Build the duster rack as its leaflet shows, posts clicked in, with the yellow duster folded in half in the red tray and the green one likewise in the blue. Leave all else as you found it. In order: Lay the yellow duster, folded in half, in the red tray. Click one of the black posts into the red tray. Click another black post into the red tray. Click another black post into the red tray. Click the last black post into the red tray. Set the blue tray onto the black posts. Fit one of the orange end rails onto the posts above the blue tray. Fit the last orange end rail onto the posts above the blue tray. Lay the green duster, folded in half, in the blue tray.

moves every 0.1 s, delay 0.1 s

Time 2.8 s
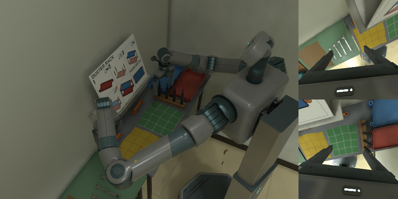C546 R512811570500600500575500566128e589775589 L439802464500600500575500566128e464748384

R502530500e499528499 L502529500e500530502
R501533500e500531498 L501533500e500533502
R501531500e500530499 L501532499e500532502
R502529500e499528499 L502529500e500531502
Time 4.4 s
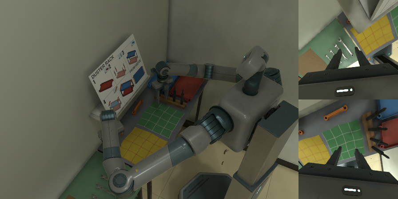C546 R509832563501600500586499551055e586788588 L443824466500600504586498551055e465764382

R486519465500525501500e482487493 L520525508506525501500
R486519465500526501500e481486492 L520525508506525500500
R485519464499526501500e479490488 L520525508506525500500
R485520465499526500500e480499482 L520525507506525500500
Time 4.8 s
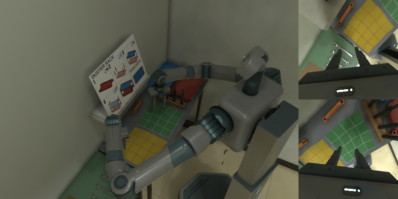C546 R504838552500600501597499525055e580784586 L448832468502600510597496525055e467764379

R485519464499525501500 L520525507507526501500
R485520464500525500500 L520525507506526501500
R486519463500525501500 L520525507506526501500
R485519464500526501500 L520525507506525501500
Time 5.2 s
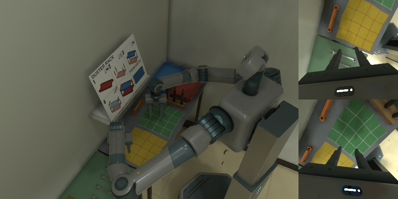C546 R499845540501600500600499497055e574788578 L454840471504599516600496496055e468766377

R485519464500526501500 L520525507506525501500
R485519465500526501500 L521525507506525501500
R486518466500524500500 L520524507506524501500
R487517468500522500500e485510468 L519522506506522500500
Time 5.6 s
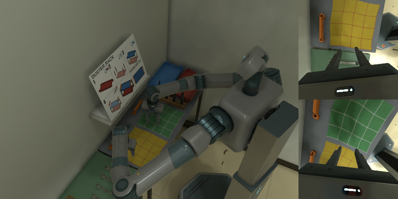C546 R494851529500600500595500469055e569793567 L460849473509598520595498469055e470769377

R490514474500518500500 L515518505505518500500
R493510481500514501500 L512513504503514500500
R496506488500509501500 L508508502502509501500
hold
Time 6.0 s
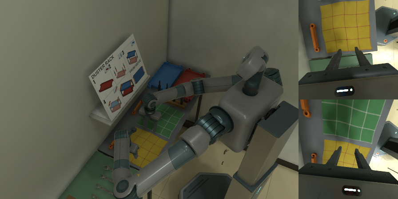C546 R491855522501600500588500453055e566796560 L464854474512597522588500453055e470772377

hold
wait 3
R502499500
R503498501 L502498501
L503497501
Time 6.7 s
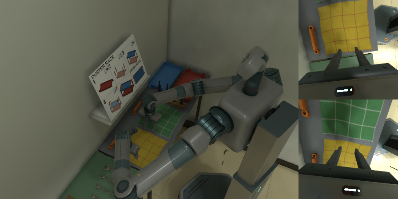C546 R490856521500600500588500452055e566796559 L464854475512597523588501452055e470772377

hold
R502498500 L502498500
hold
hold
R502510500 L501510500
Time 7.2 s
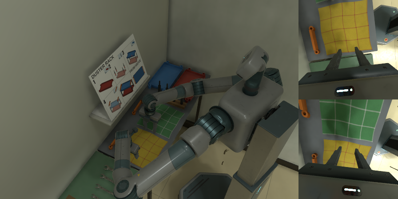C546 R491855522500600500588500452055e566796560 L465854475512597523588501452055e470772377

R502521500 L501521500
R502533499500501500500 L501532500500501500500
R502537499 L500537500
R501534500 L500534500
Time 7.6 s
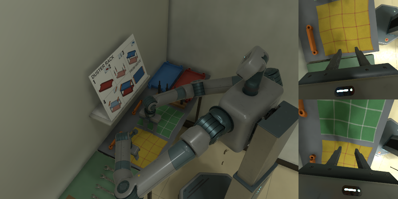C546 R491862521500600500587500451055e568799558 L465861475512597523587500451055e472777378

R502528500 L501528500
R501517500 L501517500
hold
hold
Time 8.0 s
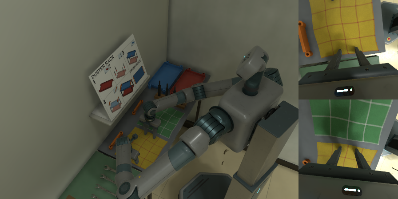C546 R491870521500600500587500451055e569802556 L464869475512597523587500451055e473781380

hold
R501504500500500500490 L501502500500500500490
R501504500500500500490 L501502500500500500490
R501504500500500500490 L501502500500500500490
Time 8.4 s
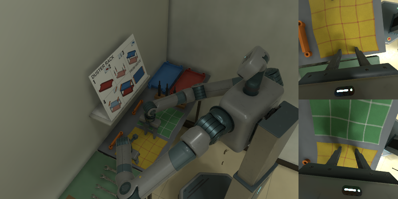C546 R491870521500600500587500451046e568802555 L465869475513597522587500451045e473781380

R501504500499500500490 L500502500500500500490
R502504500499500500490 L500502500500500500490
R502504500500500500490 L501502500500500500490
R502504500500500500490e500499501 L501502500500500500490
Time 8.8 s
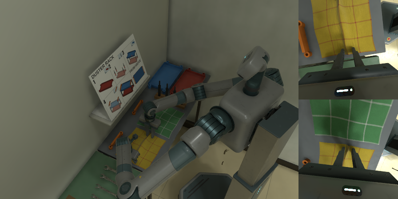C546 R491870521500600500587500451028e568802555 L464869475513597522587500451027e473781380

R502504500500501500490 L501502500500500500490
R502504500500501500491 L501502500500500500490
R502504501500500500491 L501502500500500501491
R502504501500500500495 L501502500500500501494
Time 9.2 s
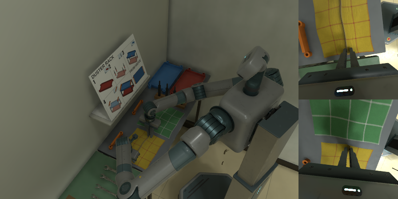C546 R491870521500600500587500451010e568801556 L464869475513597523587500451008e473781380

R502504501499500500495
L501502499500500500495
hold
R502504500500500500500
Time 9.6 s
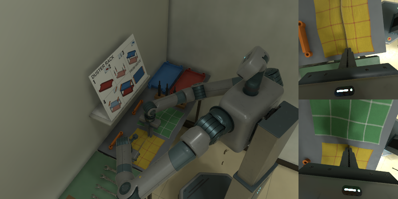C546 R490870521500600500587500451003e568801556 L464869475512597523587501451002e473781380

hold
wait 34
R502502501 L502501499
R502495501 L502494499
R502486501 L502484499
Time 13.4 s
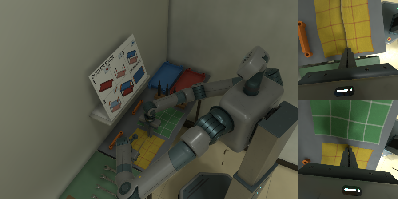C546 R490870521500600500587500451003e568801556 L464869475512597523587501451002e473781380

R502473500 L502472499
R502461500 L501461499
R503454500e492481510 L502454499
R503450500 L501449500
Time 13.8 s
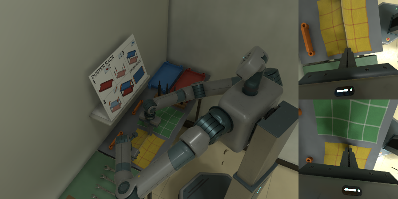C546 R490862521500600500587500451003e568798559 L464861475512597523587500451002e471775378

R502447501 L501446500
R502446501 L501446499
R501447501e488473508 L501447499
R502450500e487466512 L502450499
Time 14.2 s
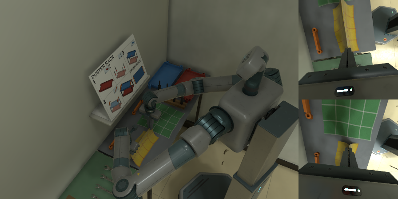C546 R491846522500600500587500451003e565792562 L464844475512597523587501451002e469765376

R502458500e488466512 L501458499
R502468501e491470511 L501468499
R502481500e494480506 L501480499
R502490501
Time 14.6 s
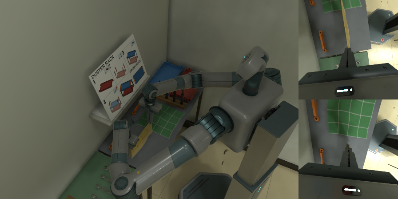C546 R491833522500600500587500451003e562782566 L464832475512597523587500451002e468760376

hold
hold
hold
hold
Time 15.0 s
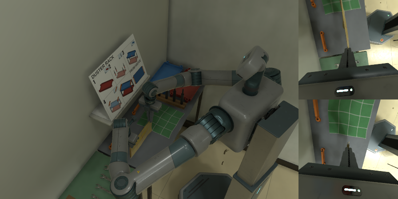C546 R491831522500600500587500451003e562781566 L464830475513597523587500451002e468759375

hold
hold
hold
hold
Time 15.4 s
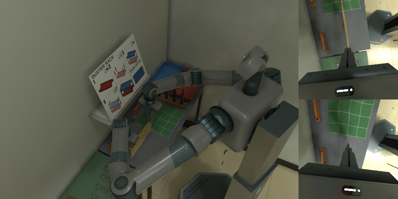C546 R491831522500600500587500451003e562781566 L464830475513597523587500451002e468759375

hold
hold
hold
hold
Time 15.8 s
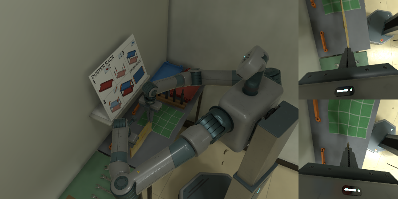C546 R491831522500600500587500451003e562781566 L464830475513597523587500451002e468759375

hold
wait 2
R509499507 L509499507
R519499515 L518498515
R532498527 L532498526
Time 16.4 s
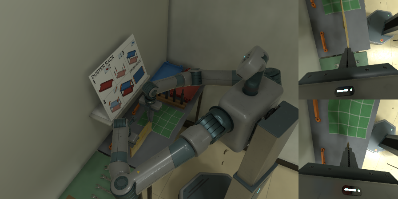C546 R493831523500600500587500451003e563781568 L466830476513596523587500451002e468762377

R543498536e533501542 L542497535500500500500
R551497543e540494551 L550496542
R555496546e545492553 L554495545
R556496547e549493550 L555495546
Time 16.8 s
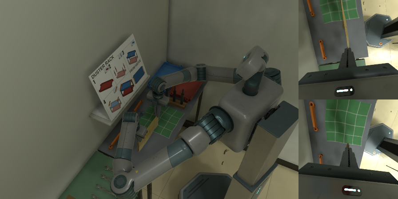C546 R506830535499600500587501451003e575781583 L480829488513596523587500451002e465777390

R557496547e552487550 L556495546501500500500
R557496547e555485548 L556495546
R558496547e557486544 L556495546
R557496547 L556495546501500499500e503532577
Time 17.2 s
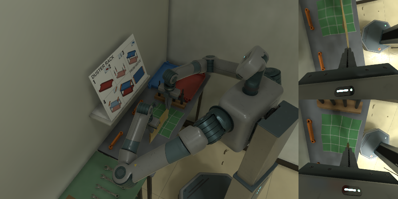C546 R524829550499600500587501451003e592778599 L497828503513596524587500451002e465792412

R557496547 L556495546e501519577
R557496547 L556495546501500499500e499506576
R557496547 L556495546e502502578
R557496547 L556495546501500500500e503496578
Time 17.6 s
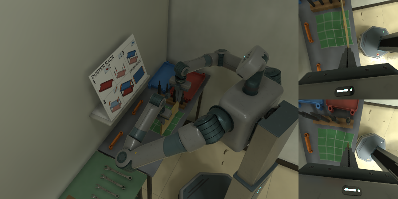C546 R541828565499600500587500451003e613776609 L515827518514596525587500451002e465797436

R558496547 L556495546502500499500e510497578
R557495546 L557495546e510491577
R557495547 L556496546e516493575
R556495547 L556496546e522494574
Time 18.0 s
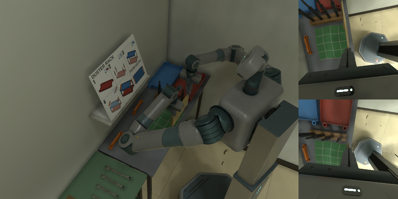C546 R558827580499600500587500451003e635772615 L532826534514595526587500451002e468795461

R556496547 L555496546501500499500e524489571
R553496548500500500500 L553497548e526488567
R551497550 L550497550502500499500
R547498554 L547499553
